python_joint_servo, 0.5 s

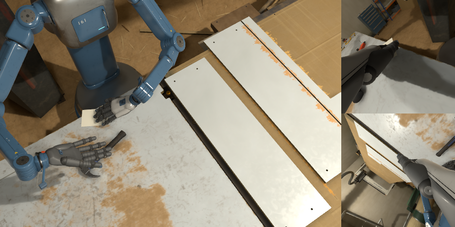R joints 63 55 -47 77 -38 76 -74, 803 -281 455, 4 91 42, 8 41 -91, 40, tips 79 147 105, 37 200 143, 6 218 145, -25 206 138, -56 171 126. L joints 31 19 -50 105 72 -86 -55, 497 -70 -26, -4 -6 -100, 43 90 -7, 43, tips 78 -147 105, 38 -205 137, 6 -218 145, -25 -205 139, -56 -171 126. Torso joints 380. Camera 1475 -268 1768, -41 21 -89, 53 85 -5
right.servo_j([1.093, 0.953, -0.815, 1.349, -0.659, 1.321, -1.288])
right.gripper.move(0.040)
right.move_thumb(0.079, 0.147, 0.105)
right.move_index(0.037, 0.200, 0.143)
right.move_middle(0.006, 0.218, 0.145)
right.move_ring(-0.025, 0.206, 0.138)
right.move_little(-0.056, 0.171, 0.126)
left.servo_j([0.542, 0.336, -0.876, 1.830, 1.256, -1.500, -0.956])
left.gripper.move(0.043)
left.move_thumb(0.078, -0.147, 0.105)
left.move_index(0.038, -0.205, 0.137)
left.move_middle(0.006, -0.218, 0.145)
left.move_ring(-0.025, -0.205, 0.139)
left.move_little(-0.056, -0.171, 0.126)
torso.move(0.380)

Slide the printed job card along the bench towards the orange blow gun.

right.servo_j([1.095, 0.952, -0.816, 1.351, -0.661, 1.320, -1.286])
right.move_thumb(0.079, 0.147, 0.106)
right.move_index(0.038, 0.203, 0.137)
right.move_ring(-0.025, 0.205, 0.138)
right.move_little(-0.056, 0.174, 0.121)
left.servo_j([0.570, 0.242, -0.950, 1.797, 1.192, -1.502, -0.918])
left.gripper.move(0.040)
left.move_index(0.038, -0.207, 0.133)
left.move_middle(0.006, -0.213, 0.150)
left.move_little(-0.057, -0.174, 0.121)
